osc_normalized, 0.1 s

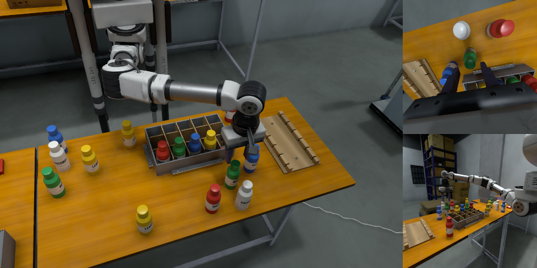R 802 199 151, 0 1 -100, -1 -100 -1, 48. Base. Camera 1255 -124 824, -62 28 -73, 34 94 6

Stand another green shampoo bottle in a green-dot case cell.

[-0.001, 0.001, -0.052, 0.000, 0.000, 0.000, 0.13, 0.000, 0.000, 0.000]
